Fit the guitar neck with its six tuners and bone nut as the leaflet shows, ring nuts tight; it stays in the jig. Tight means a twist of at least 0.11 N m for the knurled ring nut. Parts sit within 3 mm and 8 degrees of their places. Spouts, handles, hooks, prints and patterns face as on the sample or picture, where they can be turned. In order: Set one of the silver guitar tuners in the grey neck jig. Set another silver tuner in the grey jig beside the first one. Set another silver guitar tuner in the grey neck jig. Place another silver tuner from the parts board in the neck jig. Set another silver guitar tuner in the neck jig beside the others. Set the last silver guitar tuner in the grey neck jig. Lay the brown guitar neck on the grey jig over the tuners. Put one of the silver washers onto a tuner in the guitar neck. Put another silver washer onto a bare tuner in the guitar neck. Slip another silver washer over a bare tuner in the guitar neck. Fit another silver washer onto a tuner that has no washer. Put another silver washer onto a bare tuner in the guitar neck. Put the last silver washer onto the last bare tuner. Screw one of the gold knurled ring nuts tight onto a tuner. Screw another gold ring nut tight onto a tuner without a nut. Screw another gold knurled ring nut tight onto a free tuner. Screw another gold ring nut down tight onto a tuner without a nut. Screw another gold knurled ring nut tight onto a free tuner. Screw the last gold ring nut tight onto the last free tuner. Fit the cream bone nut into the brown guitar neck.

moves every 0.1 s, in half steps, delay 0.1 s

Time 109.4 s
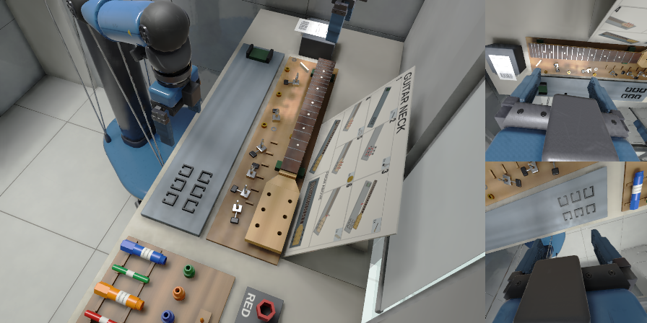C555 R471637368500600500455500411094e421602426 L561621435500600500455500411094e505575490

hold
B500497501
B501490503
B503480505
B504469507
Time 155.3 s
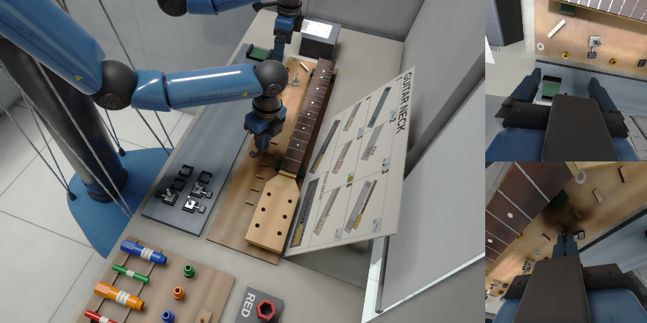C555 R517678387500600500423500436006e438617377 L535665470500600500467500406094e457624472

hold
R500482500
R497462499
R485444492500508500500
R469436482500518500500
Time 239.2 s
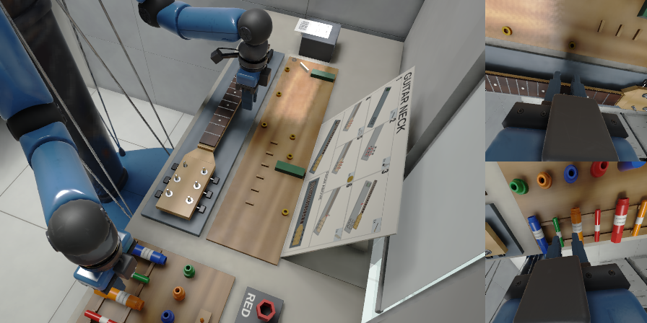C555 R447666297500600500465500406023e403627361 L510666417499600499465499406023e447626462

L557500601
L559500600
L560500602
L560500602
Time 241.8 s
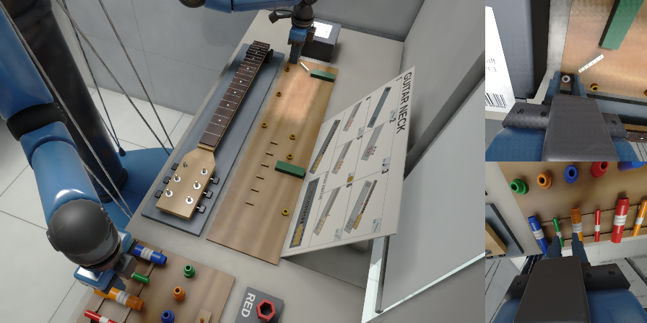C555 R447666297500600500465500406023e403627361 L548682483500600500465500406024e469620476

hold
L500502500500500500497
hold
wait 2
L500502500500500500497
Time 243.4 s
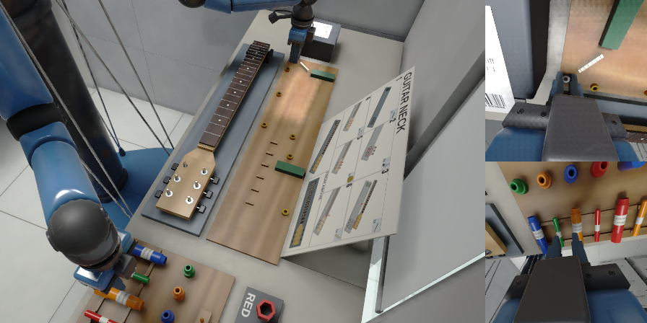C555 R447666297500600500465500406023e403627361 L548682483500600500465500406015e469620476

L500464500
L498444496
L492432488
L477438465
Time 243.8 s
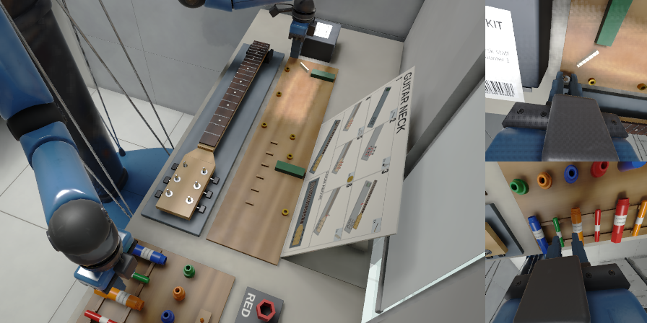C555 R447666297500600500465500406023e403627361 L548675483500600500465500406015e468620476

L459454442
L446472424
L441486413
L438496408
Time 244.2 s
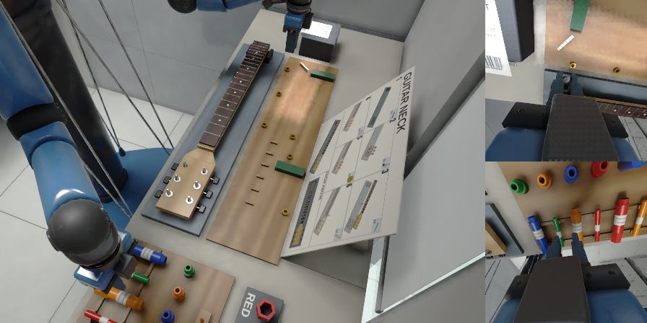C555 R447666297500600500465500406023e403627361 L540664471500600500465500406015e462623472

L435500405
L435502405
L435502405
L436500407
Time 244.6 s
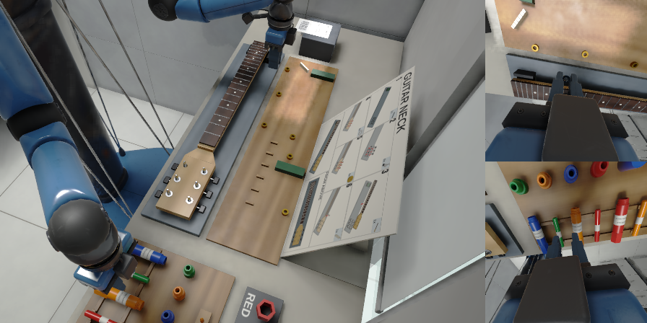C555 R447666297500600500465500406023e403627361 L524664448500600501465501406015e449626467

L437500406
L437502404
L435502405
L435500405
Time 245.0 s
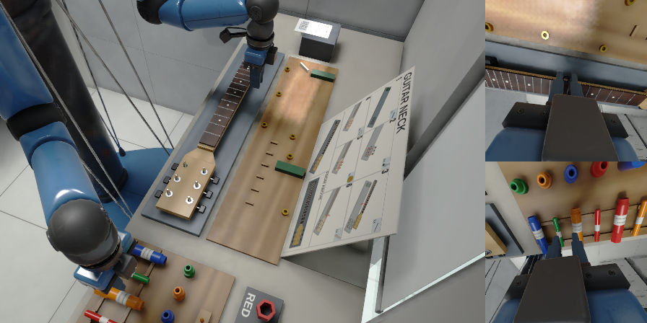C555 R447666297500600500465500406023e403627361 L512664429500600501465501406015e444627466

L437500404
L437500404
L437500404
L437500404
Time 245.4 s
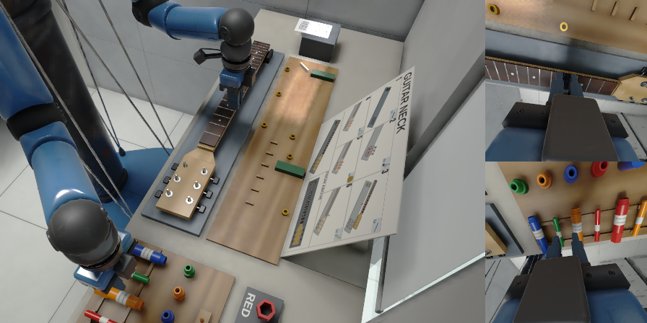C555 R447666297500600500465500406023e403627361 L498664408500600501465501406015e442627462

L437500404
L437500404
L437500404
L437500406
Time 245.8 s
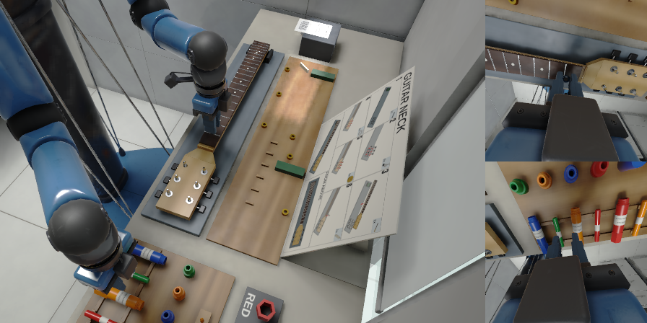C555 R447666297500600500465500406023e403627361 L483664388500600501465501406015e443625453

L444500414
L458500436
L474500459
L489500481
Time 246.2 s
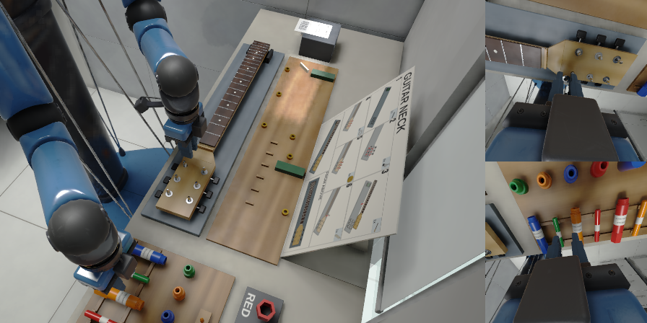C555 R447666297500600500465500406023e403627361 L471664370500600501465501406015e443622442

hold
L500500500
hold
hold
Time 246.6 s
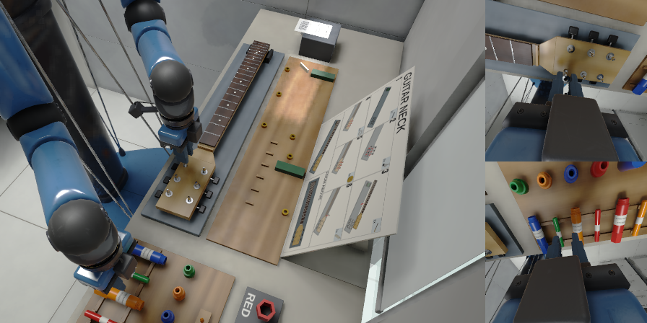C555 R447666297500600500465500406023e403627361 L470664367500600500465500406015e443622441

hold
hold
L498506501
L495512503
L494516501
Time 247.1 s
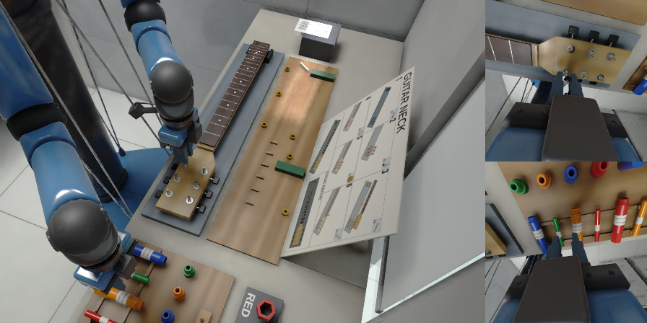C555 R447666297500600500465500406023e403627361 L470665368500600500465500406015e443622441

L497518499
L500520500
L500522500
L500520500
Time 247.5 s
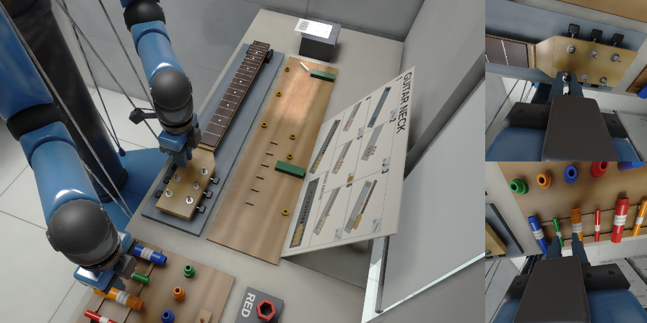C555 R447666297500600500465500406023e403627361 L469669367500600500465500406015e442622442

L499518503
L499514503
L500512500
hold
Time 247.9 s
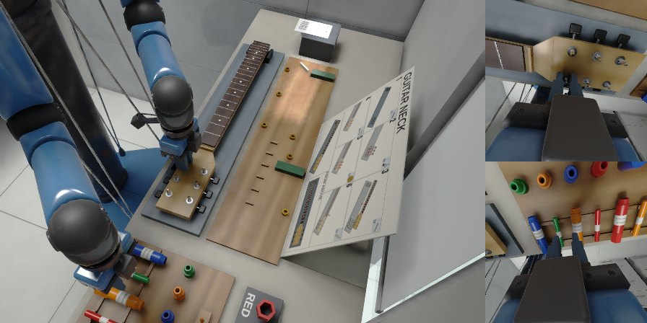C555 R447666297500600500465500406023e403627361 L469673368500600500465500406015e442622442

hold
hold
L500500500500500500509
hold
hold
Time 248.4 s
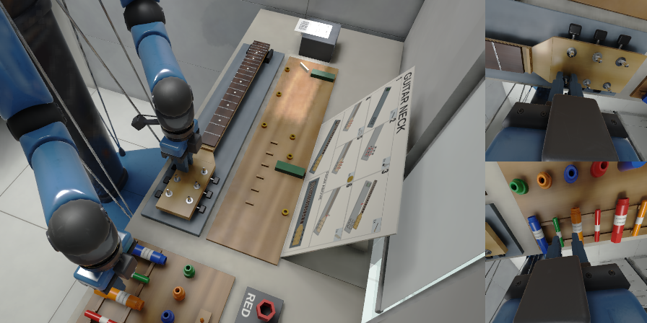C555 R447666297500600500465500406023e403627361 L469674367500600500465500406015e442622442

hold
hold
hold
L501482502500498500500
L509466505500496500500
